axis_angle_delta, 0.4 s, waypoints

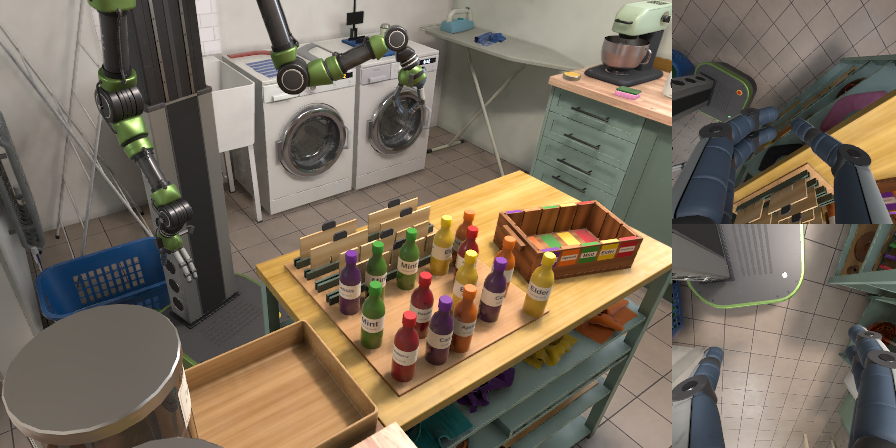R 99 -224 696, 9 0 -100, 100 -1 9, 126, tips 0 -75 146, 12 74 147, -12 74 147. L 451 512 1097, -8 -3 -100, 91 40 -8, 14, tips 0 16 145, 12 -15 146, -12 -15 146. Base. Camera 1272 -914 1731, -51 65 -56, 78 62 1

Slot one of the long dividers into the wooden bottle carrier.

right position: 0.0 0.0 0.0; index: 0.0 0.0 0.0; middle: 0.0 0.0 0.0
left position: 0.0 0.1 0.0; gripper: 1.4; thumb: 0.0 0.0 0.0; index: 0.0 0.0 0.0; middle: 0.0 0.0 0.0
base: 0.4 -0.5 -5.6
